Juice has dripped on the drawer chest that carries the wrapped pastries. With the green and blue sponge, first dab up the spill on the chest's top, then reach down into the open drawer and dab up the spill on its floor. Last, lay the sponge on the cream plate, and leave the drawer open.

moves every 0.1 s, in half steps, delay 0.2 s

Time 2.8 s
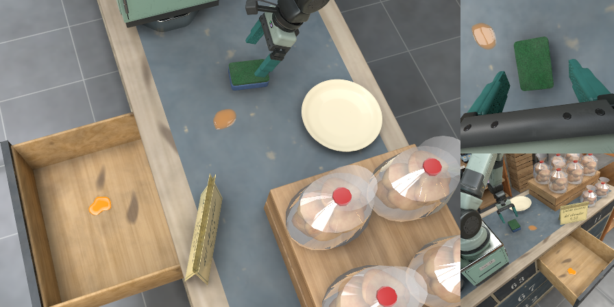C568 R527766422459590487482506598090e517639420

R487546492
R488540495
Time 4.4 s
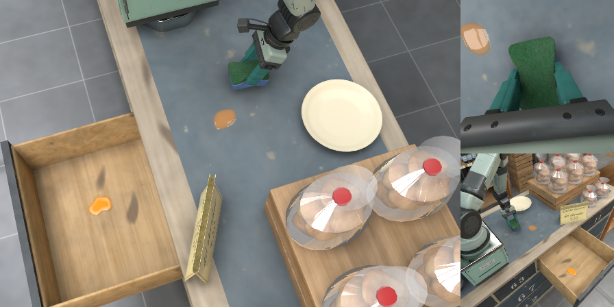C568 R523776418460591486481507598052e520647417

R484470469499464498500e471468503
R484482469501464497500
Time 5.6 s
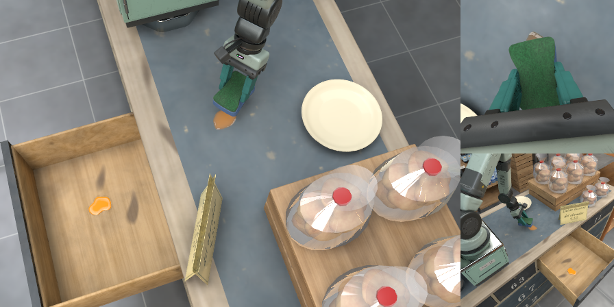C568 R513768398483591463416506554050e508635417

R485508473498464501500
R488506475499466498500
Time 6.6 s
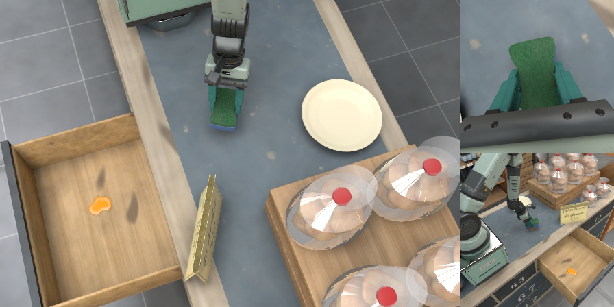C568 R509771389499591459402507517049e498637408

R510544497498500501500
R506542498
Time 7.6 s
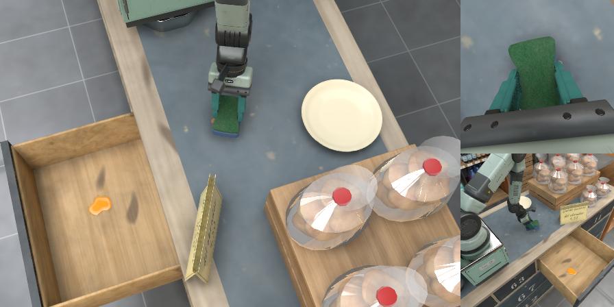C568 R510778389498590457402506517050e501645404

R484518501
R494530502
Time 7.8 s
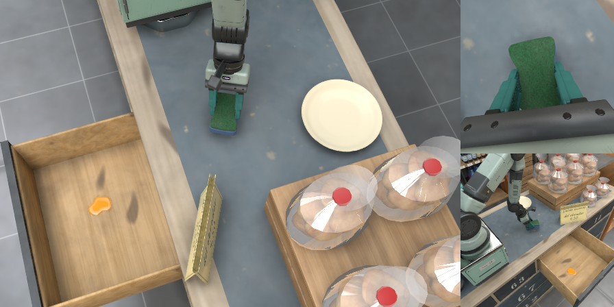C568 R508776389498590457402506517049e499642404

R500520500
R500508500
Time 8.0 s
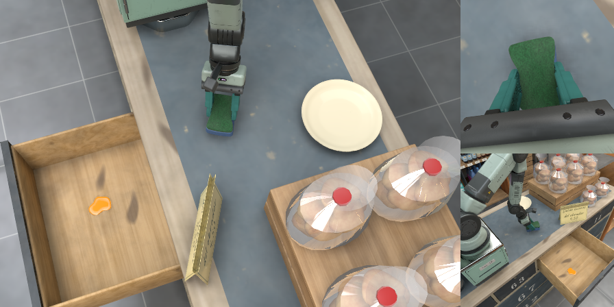C568 R507779389498590457402506517050e498646401

hold
hold
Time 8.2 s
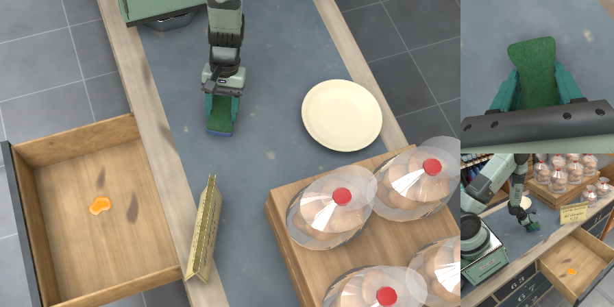C568 R507780389498590457402506517050e498647401

R492484496502502499500
R481462491502504499500
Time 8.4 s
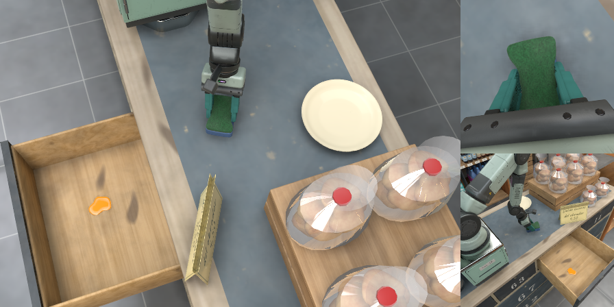C568 R507780389498590457402507517050e498647401

R463448482502506499500
R448444475502508499500
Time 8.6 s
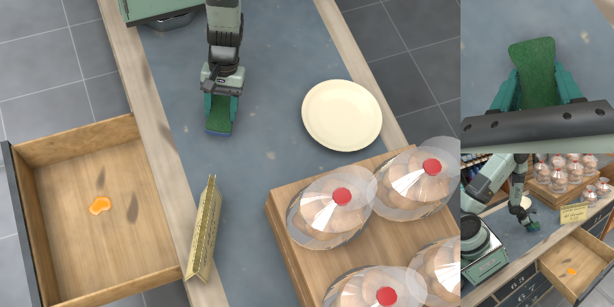C568 R505777388498591458402507518050e497645402

R431456467502512499500
R418474461501516502500e447470506
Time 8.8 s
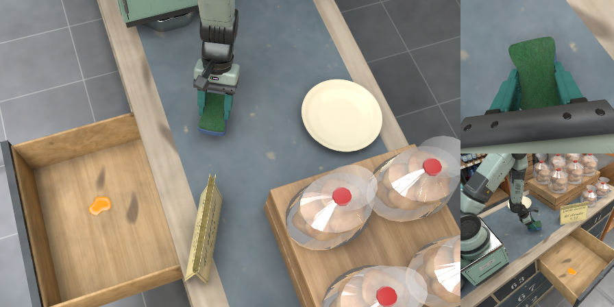C568 R501771386497591458402507521049e493639404

R415488458499516503500e448486495
R415494458498516501500e444494490
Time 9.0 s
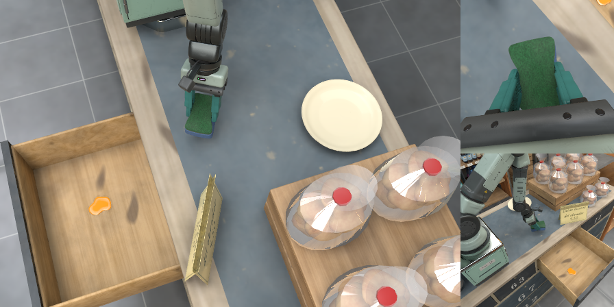C568 R490767381494591459404506528049e483632405

R411498457498516501500e442498489
R411498457498516501500
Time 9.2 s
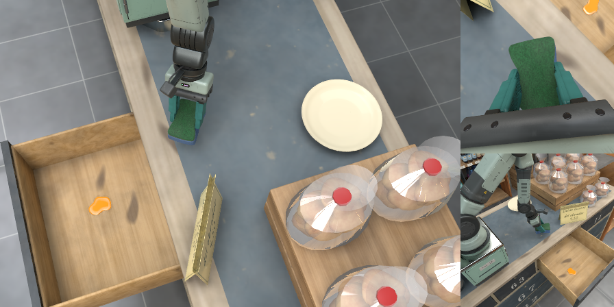C568 R481766376492591459406506533049e477632404

R413498458498516501500e431502493
R423498463498514501500
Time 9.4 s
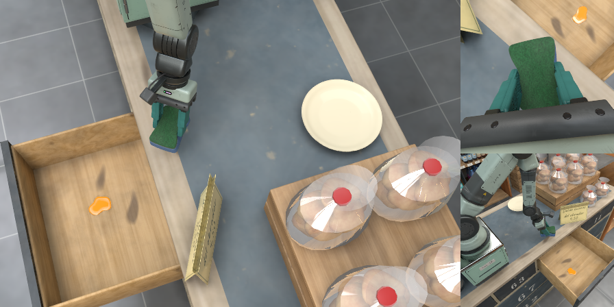C568 R471766371489591459408506539049e471632403

R441498473498510501500
R458498480500506500500
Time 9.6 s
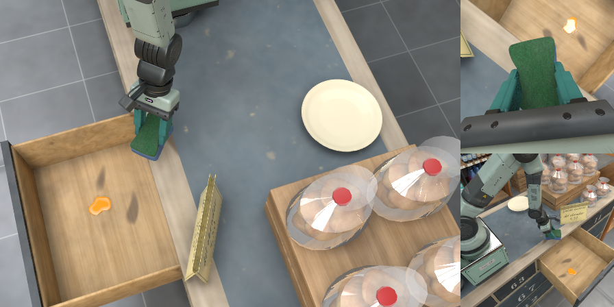C568 R465766368487590459410507543049e466632403

R480500490500504500500
hold
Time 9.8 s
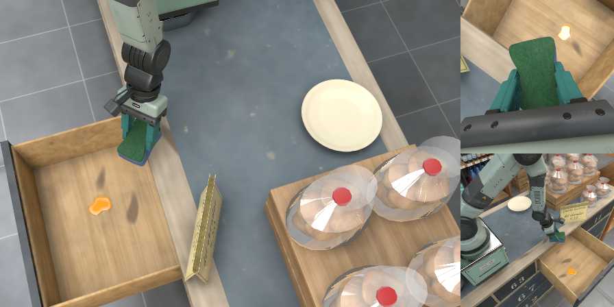C568 R459766365486590459411507546049e462632402

R500500500
hold
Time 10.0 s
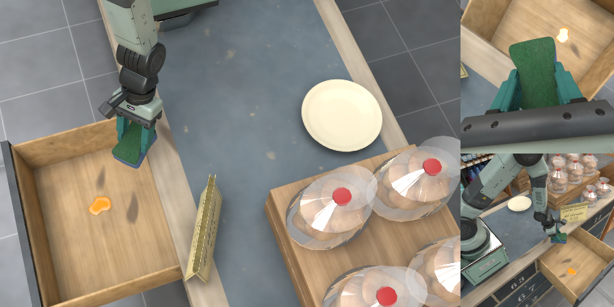C568 R457766364485590459412507547049e460632402

R496500499
R478504490500506500500e482506497
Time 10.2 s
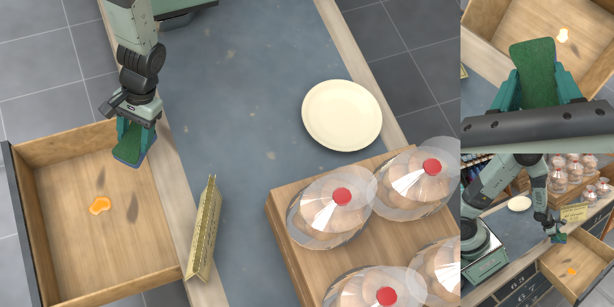C568 R457766364485590459412507547049e460633402

R458508480500512500500e467512494
R433512469500518500500
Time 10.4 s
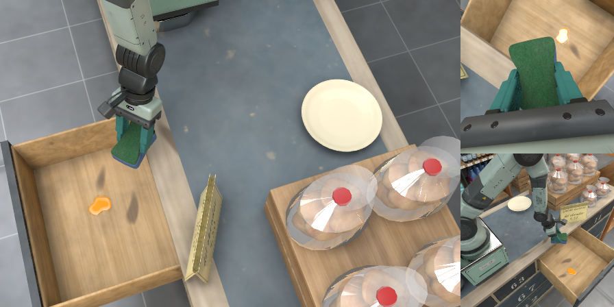C568 R456766364485590459412507547049e460633402

R416518461500522500500
R411526459500522500500
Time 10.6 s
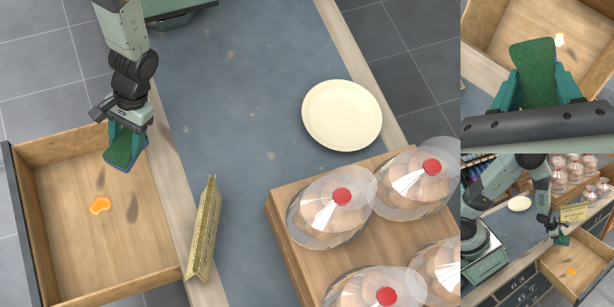C568 R451767361483590460415507552049e457634401

R416538460500522500500
R426556467500520500500
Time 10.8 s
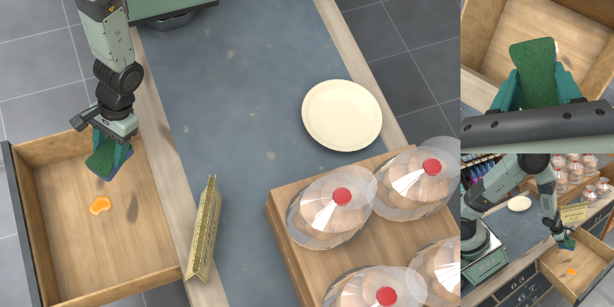C568 R441769356479590462420507559049e453636400

R443572474500516500500
R465586484500512500500
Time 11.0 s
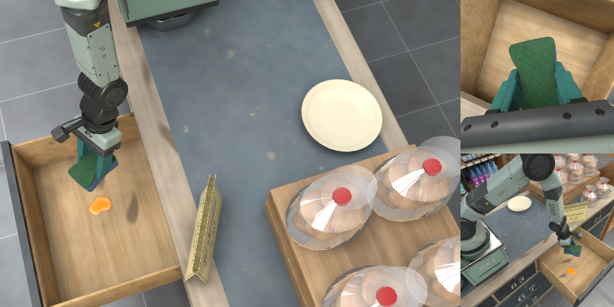C568 R430776351476590465426506567049e448645395

R485596492500506500500
R497600497e483594472
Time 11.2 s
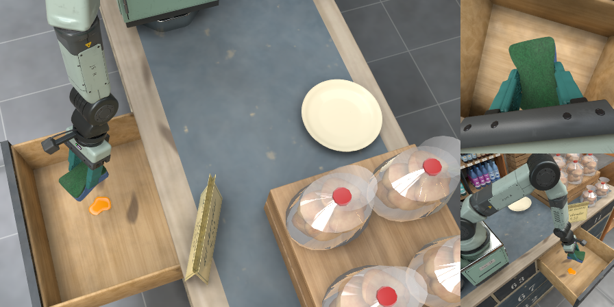C568 R426783349475590466429506570049e446649393

R504600501
R509604503
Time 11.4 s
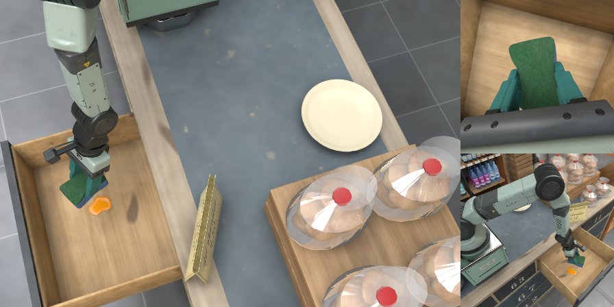C568 R425794349474591467430506571049e443659390

R507600502
R504598501
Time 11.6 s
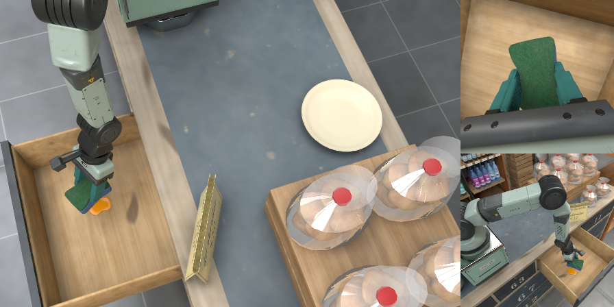C568 R426808349474591467430506571049e442675386

R503594501
R503574501
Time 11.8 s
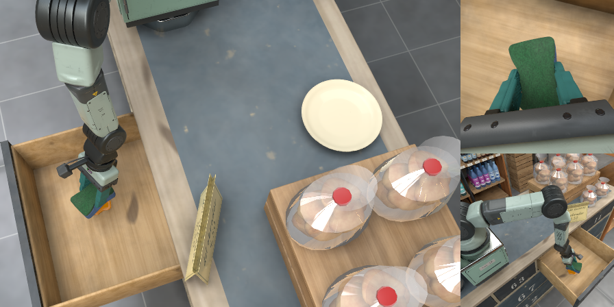C568 R426819349474591467430506571049e441686385

R501556502
R500528500
